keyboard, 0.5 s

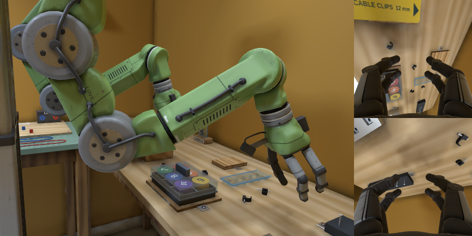R 268 231 532, 43 90 7, -17 0 99, 55, tips 19 -36 147, 18 35 147, -18 35 146, -18 -35 146. L 13 214 866, 34 94 6, 81 -32 49, 55, tips 18 35 147, 18 -35 147, -18 -35 147, -18 35 146. Base. Camera 333, 1 19 98, 100 -4 0

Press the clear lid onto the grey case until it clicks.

esc
